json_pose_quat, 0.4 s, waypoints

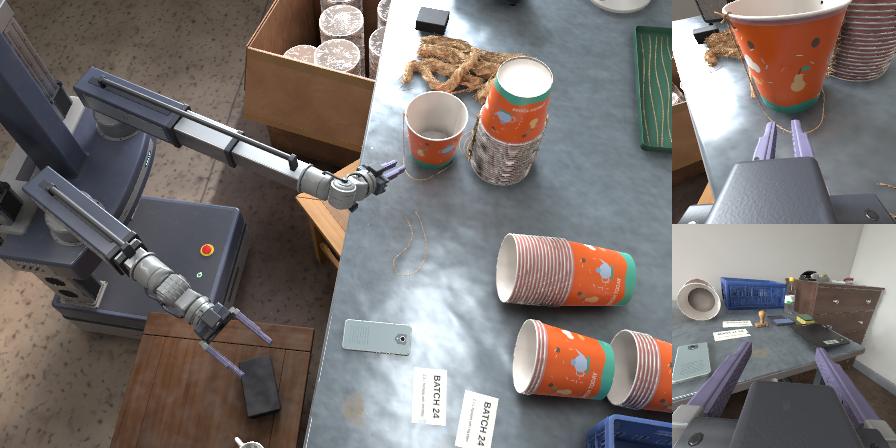R 622 -475 895, 88 -47 -10, -47 -88 0, 80. L 857 120 805, 48 74 -48, 84 -54 1, 18. Camera 950 -836 2199, -14 47 -87, 98 18 -6
{"right": {"position": [0.622, -0.475, 0.895], "rotation": [0.162, 0.721, -0.181, 0.649], "gripper": 0.080}, "left": {"position": [0.857, 0.120, 0.805], "rotation": [0.241, -0.755, -0.414, -0.447], "gripper": 0.018}}

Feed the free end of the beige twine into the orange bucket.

{"right": {"rotation": [0.162, 0.720, -0.180, 0.650]}, "left": {"position": [0.850, 0.143, 0.805], "rotation": [0.338, -0.642, -0.575, -0.379]}}
